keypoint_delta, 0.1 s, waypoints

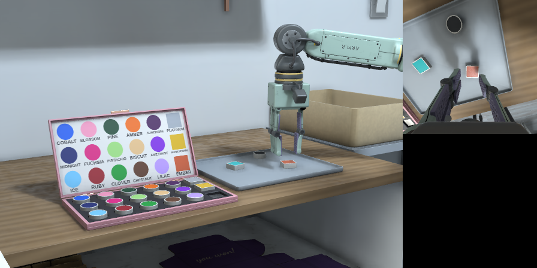R 197 289 1261, 0 100 0, 98 0 19, 39. Base. Camera 345, 0 20 98, 100 1 0

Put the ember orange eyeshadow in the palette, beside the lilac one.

R504505504501501502501500501 B500500500
